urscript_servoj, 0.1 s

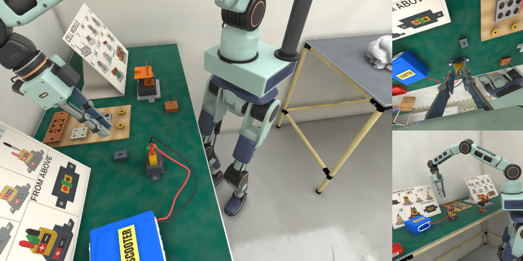R joints -3 51 -20 63 25 91 17, 566 -16 192, -33 24 -91, -58 -82 -1, 20. Torso joints 425. Base. Camera 678 444 585, -49 -50 -71, -71 70 -1
servoj([-0.0502, 0.8978, -0.3500, 1.1034, 0.4293, 1.5811, 0.3018])
rq_move(218)
set_torso([0.425])
set_base([0.000, 0.000, 0.0000])

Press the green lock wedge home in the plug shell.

servoj([-0.0483, 0.9005, -0.3495, 1.0967, 0.4295, 1.5851, 0.3028])
set_base([0.000, 0.000, -0.0001])
